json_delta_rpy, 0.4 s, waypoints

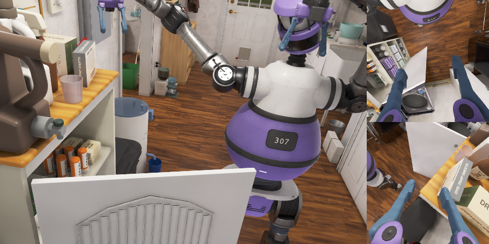R 188 -670 1439, 55 30 -78, 48 -88 0, 56. L 302 -60 1478, 0 0 -100, 0 100 0, 100. Camera 1206 -295 1680, -87 -8 -49, -15 98 10

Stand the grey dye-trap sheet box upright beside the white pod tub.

{"right": {"position": {"x": 20.2, "y": -71.4, "z": -19.4}, "rotation": {"roll": 1.3, "pitch": -3.6, "yaw": -15.4}}, "left": {"position": {"x": 0.5, "y": 0.0, "z": 0.0}, "rotation": {"roll": 0.1, "pitch": 0.0, "yaw": 0.0}}}
